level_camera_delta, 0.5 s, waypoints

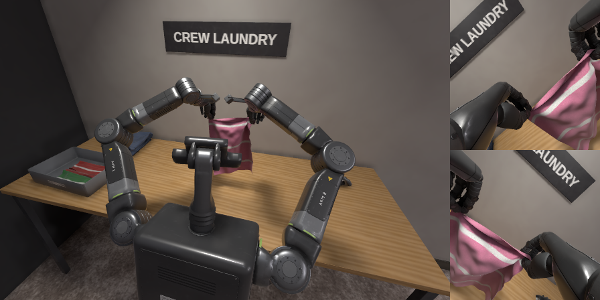R 122 340 841, 5 95 31, 14 -31 94, 0, tips 14 49 120, 25 53 124, 3 56 125, -13 50 121, -28 52 109. L -58 340 892, 11 95 29, -36 31 -88, 0, tips 15 -45 122, 22 -54 126, 5 -52 125, -13 -48 122, -28 -50 110. Base. Camera 733, 1 50 87, 100 -2 0

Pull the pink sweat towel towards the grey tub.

R499500500t506522487i495485492m501492496r500500500l500500500 L499500500t504473485i498520491m500508496r500500500l500500500 B452645500
